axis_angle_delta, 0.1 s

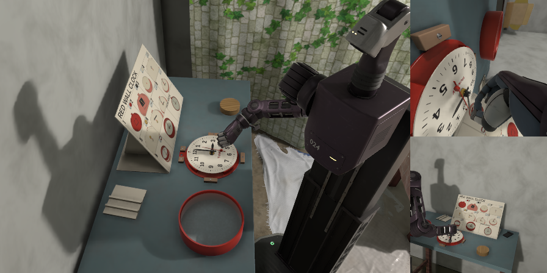R 139 -426 70, 53 -60 -61, 75 66 0, 0, tips 14 33 90, 16 43 91, 6 36 60, -8 34 53, -18 33 48. Base. Camera 756 319 1092, -42 -56 -72, -81 59 1

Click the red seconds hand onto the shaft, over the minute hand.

position: 0.0 0.2 -0.2; rotation: 0.66 0.72 0.19 5.7; gripper: 0.4; thumb: 0.0 -0.7 0.0; index: -0.2 0.9 0.0; middle: 0.0 0.0 0.2; ring: 0.0 0.0 0.2; little: 0.0 0.0 0.1
base: 0.0 0.0 0.0
